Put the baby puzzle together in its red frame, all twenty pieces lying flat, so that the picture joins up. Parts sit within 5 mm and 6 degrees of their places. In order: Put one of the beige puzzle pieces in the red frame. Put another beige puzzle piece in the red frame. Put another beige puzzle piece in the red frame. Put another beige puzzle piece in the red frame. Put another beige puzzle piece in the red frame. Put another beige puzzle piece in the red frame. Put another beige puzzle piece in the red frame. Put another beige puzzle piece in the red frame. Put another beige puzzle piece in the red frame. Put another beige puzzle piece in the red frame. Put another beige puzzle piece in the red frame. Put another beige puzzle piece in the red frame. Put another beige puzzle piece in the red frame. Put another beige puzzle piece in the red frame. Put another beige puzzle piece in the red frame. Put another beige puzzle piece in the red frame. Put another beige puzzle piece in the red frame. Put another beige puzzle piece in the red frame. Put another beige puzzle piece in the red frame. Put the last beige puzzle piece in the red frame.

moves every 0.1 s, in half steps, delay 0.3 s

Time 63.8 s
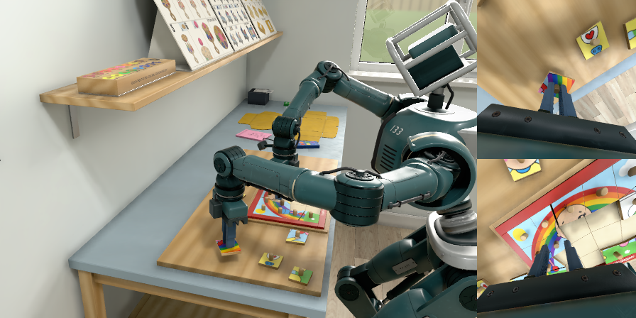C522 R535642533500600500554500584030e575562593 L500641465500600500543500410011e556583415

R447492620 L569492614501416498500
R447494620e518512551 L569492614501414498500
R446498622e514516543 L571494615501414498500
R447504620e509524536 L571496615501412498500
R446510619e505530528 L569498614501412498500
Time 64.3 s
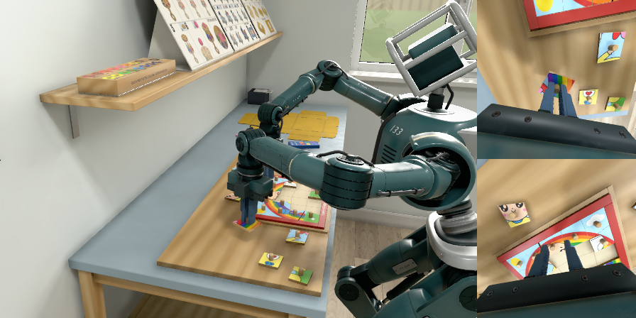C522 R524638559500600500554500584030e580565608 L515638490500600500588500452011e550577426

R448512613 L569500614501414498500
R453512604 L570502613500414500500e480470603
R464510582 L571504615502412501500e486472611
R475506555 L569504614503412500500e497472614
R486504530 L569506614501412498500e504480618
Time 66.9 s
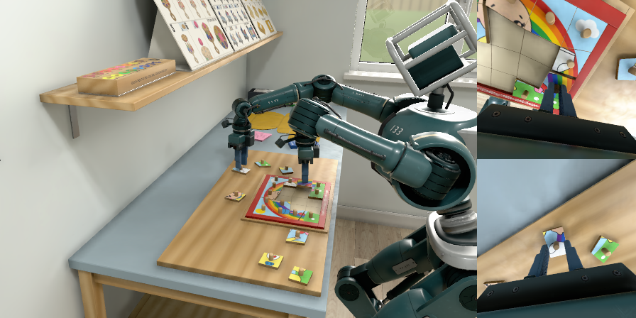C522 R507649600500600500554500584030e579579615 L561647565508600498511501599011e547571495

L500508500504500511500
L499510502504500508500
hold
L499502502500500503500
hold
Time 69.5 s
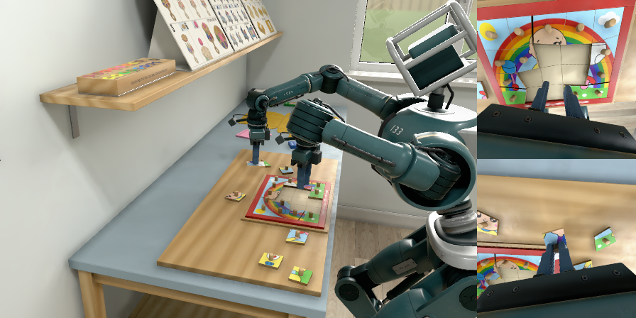C522 R522637582499600500483500599010e586569620 L554640534500600501565500576030e542565462

R564506426500412500500 L470510366499572502500e542534361
R559508432498420499500 L475512376497566500500
R551510441498432499500 L478512391497558500500
R539516459498450499500 L483510421497542500500
R524520474500468500500 L490506450498528499500
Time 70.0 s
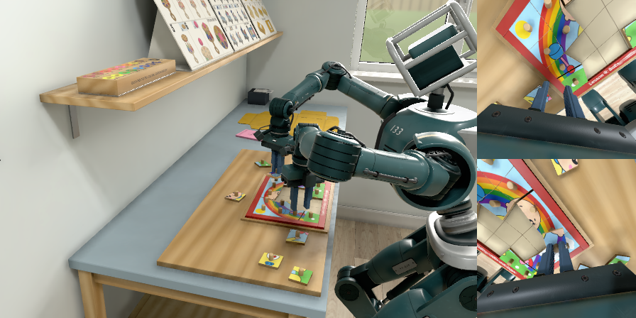C522 R539638563500600500418500557010e586567619 L547641500500600501598500521030e551572426

R511524486500484500500 L494506476
R504524495 L496508492
R500518500 L498506499499500502500
R500510500
R500504500
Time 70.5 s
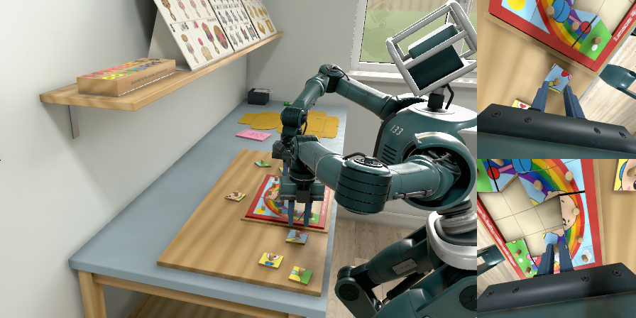C522 R545644556500600500406500533010e584570618 L545643487500600500600500499030e558577414

hold
hold
hold
R500502500 L502512501
R502504501500502500500 L502526501
R503510500 L501532498
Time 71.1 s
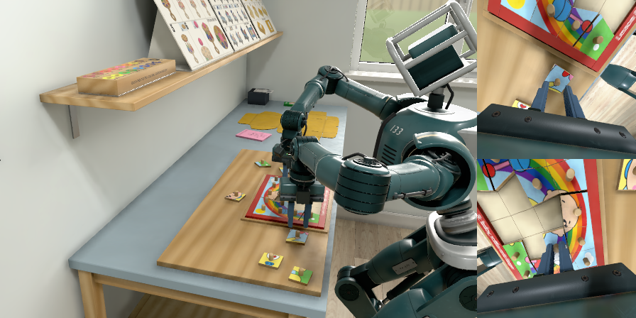C522 R545645556500600500406500533010e583570618 L545643488500600500600500499030e558577414

R500512500 L500530500
R496510505 L500522500
R495506509 L500512500
R496506507
R499508504
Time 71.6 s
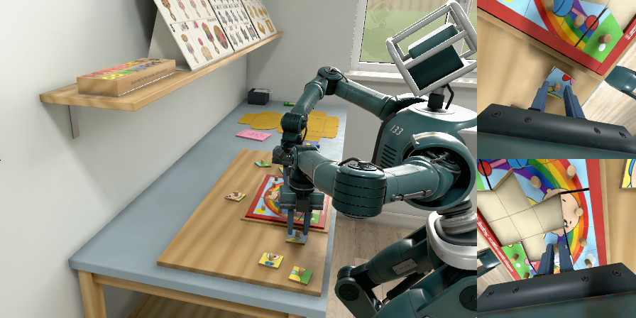C522 R545647557500600500406500534010e583571618 L545650488500600500600500498030e557580415

hold
hold
hold
R500502503500500500519 L500500500500500500470
hold
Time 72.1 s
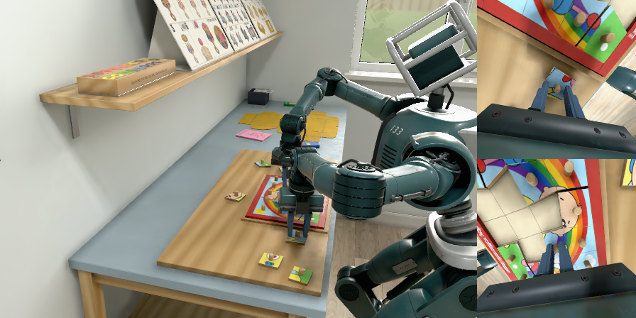C522 R544648557500600500406500534010e583572618 L545650487500600500600500499030e557580415

hold
hold
hold
hold
R500492500 L500492500
R498480499 L500476500e504484501
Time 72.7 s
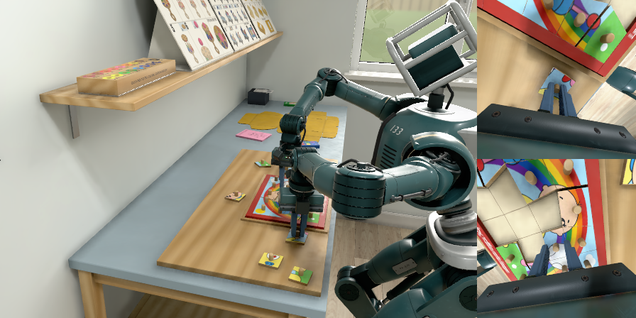C522 R544649558500600500406500534029e583572619 L545650488500600500600500499011e557580415

R497470503 L502464504
R497468510 L502458510
R493474521 L504460524
R490482534 L507470539
R483486558e525494529 L512480564
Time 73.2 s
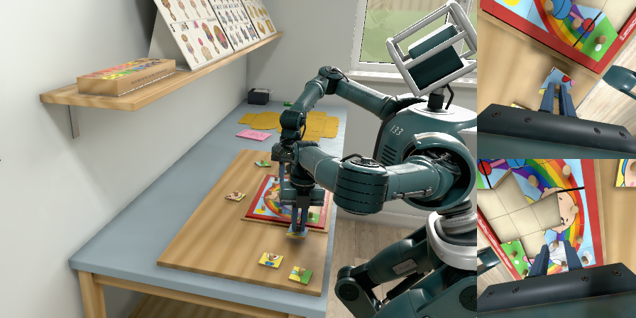C522 R544643559500600500406500534029e585570619 L545644488499600500600501499011e557577415

R472486591 L518484601501500498500
R465490614500502500500 L523488626e445466626
R463496623 L526494635e452470639
R465500621 L526498635e465480643
R463504620 L526504635503502500500
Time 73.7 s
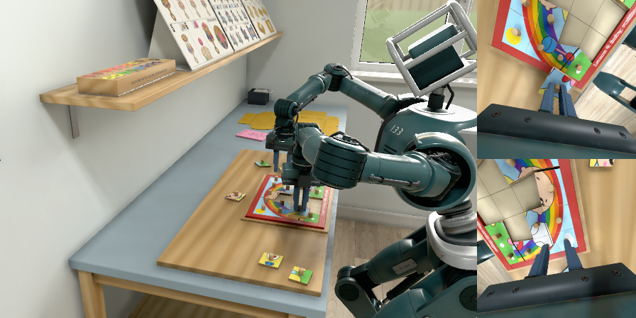C522 R539639577500600500406500534029e592570628 L549638509500600500600500499011e547570435

R464508616 L524508628
R466510604502502501500 L521510616
R475510583 L517514592
R484506554 L511520561
R491504529 L504526532
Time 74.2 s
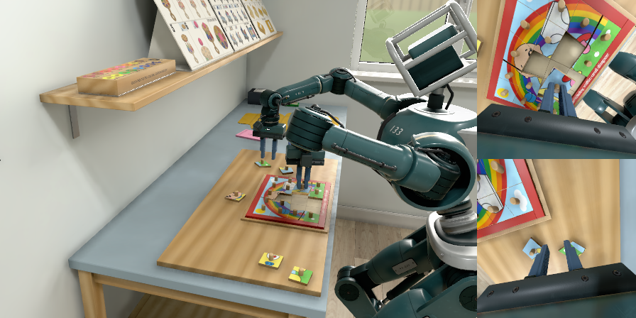C522 R530640605500600499406501535029e598574635 L555639539500600500600500498011e541568464

R495504512 L500526513
R497506503 L497522503500500500500
L500512500
L500506500
hold
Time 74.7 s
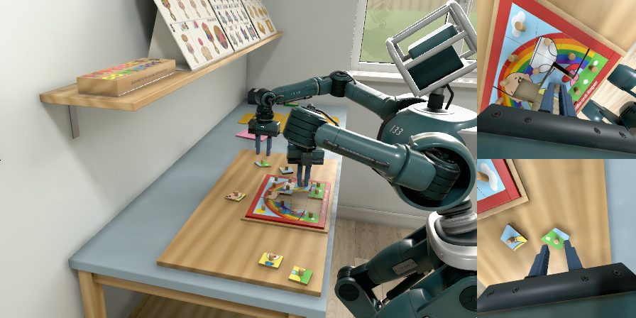C522 R527642616500600500406500535029e599577637 L557645551500600500600500498011e542572480

hold
hold
R500512500 L500500500496500492500
R501524498 L500502500494500485500
R501534498 L500506500
R500532500e494506498 L500510503
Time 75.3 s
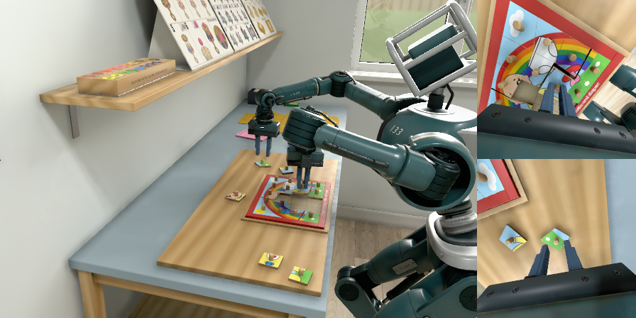C522 R527642616500600500406500535029e599578637 L557646551501600500600499497011e541573480

R500522500 L498510506
R500510500 L495506509
L498504506502500504500
L499506504504500508500
L499508502504500511500
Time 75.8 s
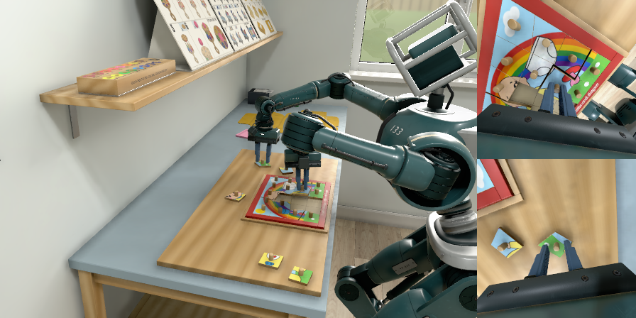C522 R527649615500600500406500535029e598579636 L556648552507600498600493498011e541575482

L500508500502500510500
L500506500
hold
hold
R500500500500500500470 L497502500500500500519
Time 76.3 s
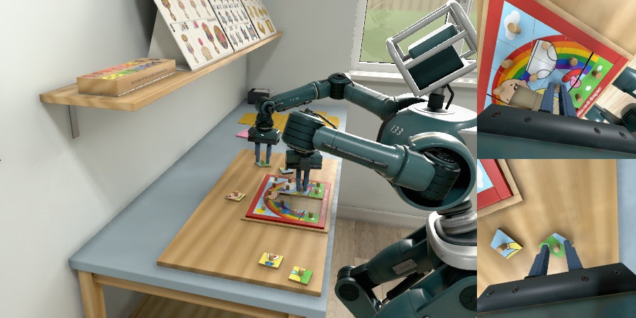C522 R527650616500600500406500535029e598580636 L556649553500600500600500497011e541574482

hold
hold
hold
hold
hold
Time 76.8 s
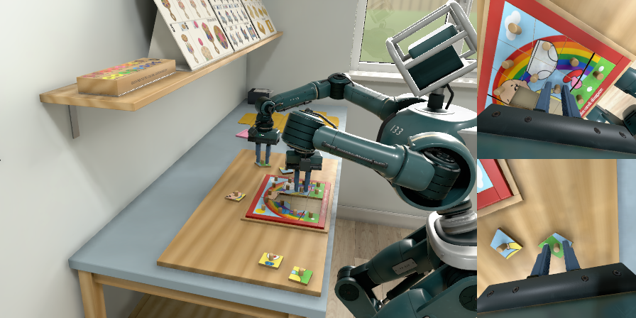C522 R527650616500600500406500535015e598580636 L556650553500600500600500497029e541574482

R500492500 L501492498
R500478500 L501480498
R500464497 L500470497
R502456491500502500500 L499468492e503478487
R508460478500504500500 L498474477500502500500e502480476
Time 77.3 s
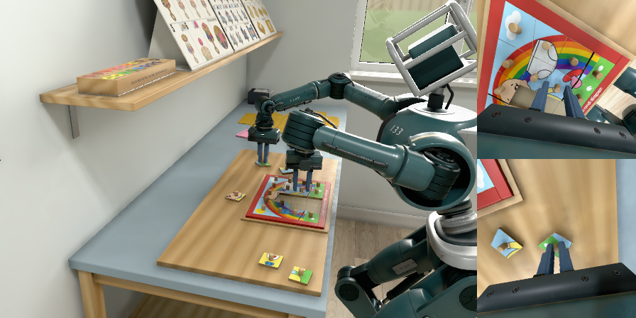C522 R527648616500600500406500535010e598579636 L556648552500600500600500497030e541573482

R514470465500508500500 L494482464500504500500e499482460
R524482437498514499500 L490488434500506500500e495490434
R536486400498520499500 L485488399500508500500e495492397
R546488375501526498500 L482490374500512500500e502496372
R549488369501528498500 L480492367500512500500e514500361
